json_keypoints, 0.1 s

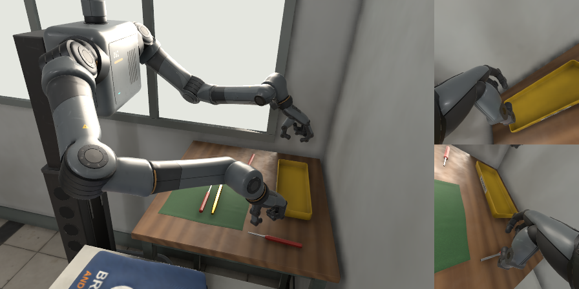R 602 -212 56, 3 1 -100, 80 60 3, 19, tips 17 22 107, 26 71 109, 6 44 75, -13 40 66. L 708 104 174, 0 1 -100, -100 7 0, 19, tips 17 -22 108, 26 -71 109, 6 -44 75, -13 -40 67. Base. Camera 495 -880 651, -7 88 -47, 99 10 5
{"right": {"points": [597.5, -213.1, 176.3, 585.9, -223.5, 55.7, 617.3, -200.0, 57.1], "thumb": [17.5, 21.6, 107.4], "index": [26.2, 71.0, 108.7], "middle": [5.6, 43.7, 74.7], "ring": [-13.1, 40.0, 66.5]}, "left": {"points": [708.2, 103.0, 294.4, 688.4, 105.5, 174.4, 727.4, 102.9, 174.3], "thumb": [16.9, -21.7, 107.5], "index": [26.1, -70.8, 108.9], "middle": [5.6, -43.9, 74.7], "ring": [-13.1, -40.4, 66.5]}, "base": [0.0, 0.0, 0.000]}

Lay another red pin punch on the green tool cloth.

{"right": {"points": [626.0, -228.2, 177.1, 614.3, -241.9, 56.9, 642.2, -213.8, 57.5], "thumb": [17.5, 21.5, 107.3], "index": [25.9, 71.1, 108.7], "middle": [5.6, 43.7, 74.8], "ring": [-13.3, 40.0, 65.7]}, "left": {"points": [708.1, 103.5, 294.3, 688.0, 105.8, 174.4, 727.6, 103.2, 174.2], "thumb": [16.7, -21.7, 107.4], "index": [26.0, -70.5, 109.1], "middle": [5.6, -44.1, 74.6], "ring": [-13.1, -40.4, 67.0]}}
